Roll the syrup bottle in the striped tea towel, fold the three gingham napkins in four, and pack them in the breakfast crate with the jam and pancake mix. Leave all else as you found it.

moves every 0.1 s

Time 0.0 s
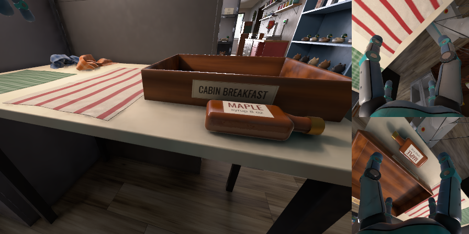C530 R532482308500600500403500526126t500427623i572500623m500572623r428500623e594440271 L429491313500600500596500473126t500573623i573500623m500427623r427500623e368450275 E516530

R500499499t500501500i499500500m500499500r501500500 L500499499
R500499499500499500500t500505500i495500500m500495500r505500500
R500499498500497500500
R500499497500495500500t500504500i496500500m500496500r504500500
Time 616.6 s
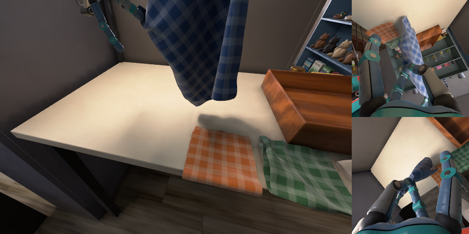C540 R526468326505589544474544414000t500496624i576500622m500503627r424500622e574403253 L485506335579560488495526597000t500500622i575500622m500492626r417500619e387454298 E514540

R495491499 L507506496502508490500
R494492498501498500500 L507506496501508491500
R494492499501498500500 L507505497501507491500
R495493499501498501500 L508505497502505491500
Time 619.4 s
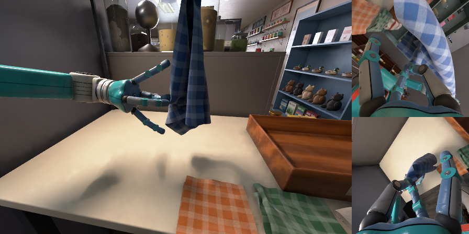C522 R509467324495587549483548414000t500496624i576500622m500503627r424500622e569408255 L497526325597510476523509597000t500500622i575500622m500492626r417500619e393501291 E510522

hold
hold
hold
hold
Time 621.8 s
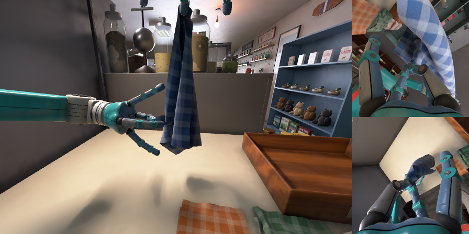C517 R507469324494587549484548414000t500496624i576500622m500503627r424500622e568410256 L495528325597510478521509597000t500500622i575500622m500492626r417500619e391503288 E509517

hold
hold
L501498499t500488492
Lt500496495i506500497m500517488r496500497
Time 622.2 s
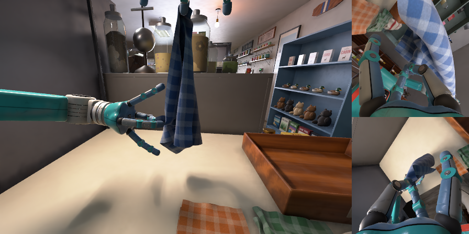C517 R507469324494587549484548414000t500496624i576500622m500503627r424500622e568410256 L495528325597510478521509597000t500500622i575500622m500492626r417500619e391502288 E509517

L501497499t500512500i512500494m500499495r493500495
L501498499t500521501i520500487m500485497r488500491
Lt500524502m500483498
Lt500517501m500483500
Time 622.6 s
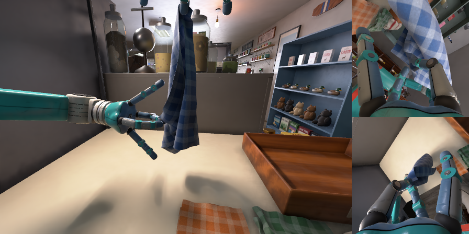C517 R507469324494587549484548414000t500496624i576500622m500503627r424500622e568410256 L495528325597510478521509597020t500517623i592500613m500484623r409500613e392502288 E509517

L499498499t500507500i505500495m500491500
L497499499t500501500i503500497m500497500r497500497
L495499500i503500497r498500498
L493500501t500497499i503500498m500503499r499500499
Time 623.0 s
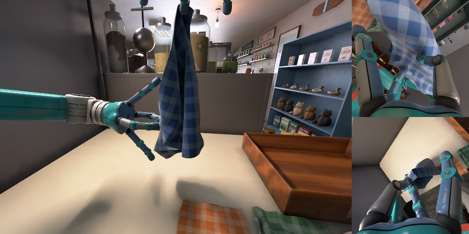C517 R507469324494587549484548414000t500496624i576500622m500503627r424500622e568410256 L494528325597510478521509597035t500524623i593500611m500476623r405500610e391502288 E509517

L491501501t500493498i501500499m500509497r501500500
L489501501t500491496i498500502m500513495r504500503
L487501501t500502501i502500498m500498501r497500497
L485502502r495500496
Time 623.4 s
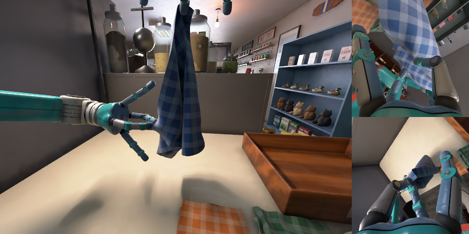C517 R507469324494587549484548414000t500496624i576500622m500503627r424500622e568410256 L489529326597510478521509597019t500517621i593500611m500485620r410500614e389502287 E509517

L484503503r492500493
L484503502r495500495e495496498
L490501500r498500498e497497499
L497499500
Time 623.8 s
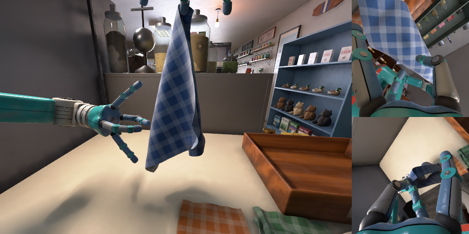C517 R507469324494587549484548414000t500496624i576500622m500503627r424500622e568410256 L483530327597510478521509597033t500524623i596500608m500477623r404500608e387501285 E509517

hold
hold
hold
hold
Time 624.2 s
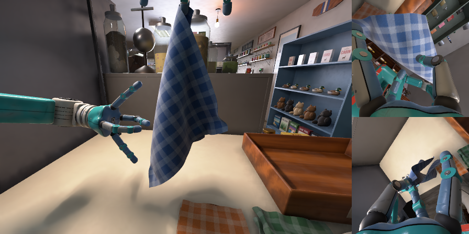C517 R507469324494587549484548414000t500496624i576500622m500503627r424500622e568410256 L483531327597510478521509597033t500524623i596500608m500477623r403500608e387502285 E509517

hold
hold
hold
hold
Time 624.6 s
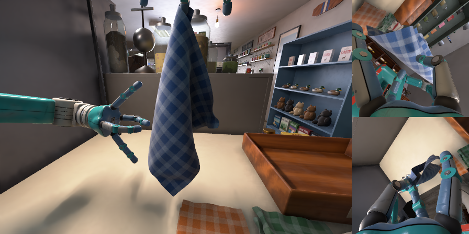C517 R507469324494587549484548414000t500496624i576500622m500503627r424500622e568410256 L484530327597510478521509597033t500524623i596500608m500477623r403500608e387502285 E509517

hold
hold
hold
hold
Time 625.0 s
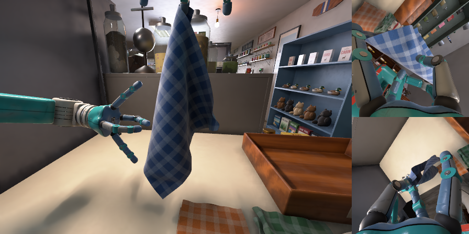C517 R507469324494587549484548414000t500496624i576500622m500503627r424500622e568410256 L484530327597510478521509597033t500524623i596500608m500477623r403500608e387502285 E509517

hold
hold
hold
hold
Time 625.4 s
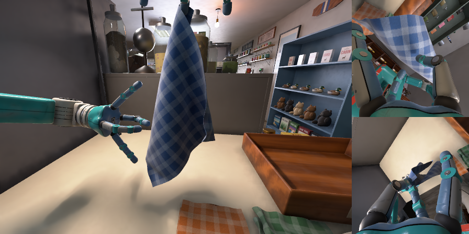C517 R507469324494587549484548414000t500496624i576500622m500503627r424500622e568410256 L484530327597510478521509597033t500524623i596500608m500477623r403500608e387502285 E509517

hold
hold
hold
hold
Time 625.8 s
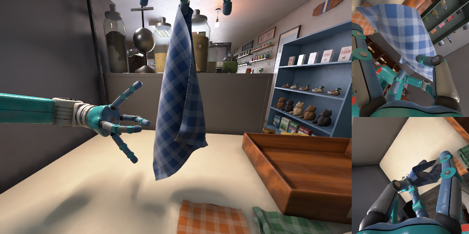C517 R507469324494587549484548414000t500496624i576500622m500503627r424500622e568410256 L484530327597510478521509597033t500524623i596500608m500477623r403500608e387502285 E509517

hold
hold
hold
hold
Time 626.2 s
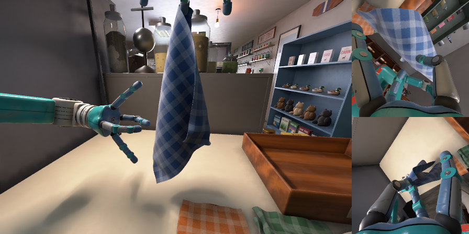C517 R507469324494587549484548414000t500496624i576500622m500503627r424500622e568410256 L484530327597510478521509597033t500524623i596500608m500477623r403500608e387502285 E509517

hold
hold
hold
hold
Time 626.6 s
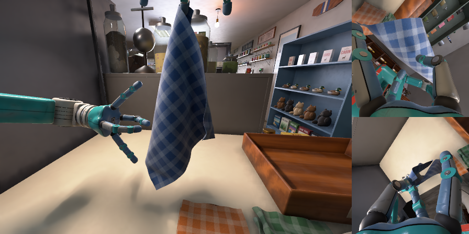C517 R507469324494587549484548414000t500496624i576500622m500503627r424500622e568410256 L484530327597510478521509597033t500524623i596500608m500477623r403500608e387502285 E509517

hold
hold
hold
hold
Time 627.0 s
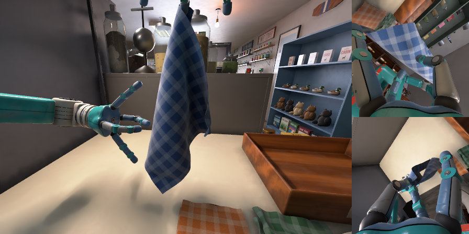C517 R507469324494587549484548414000t500496624i576500622m500503627r424500622e568410256 L484530327597510478521509597033t500524623i596500608m500477623r403500608e387502285 E509517

hold
hold
hold
hold
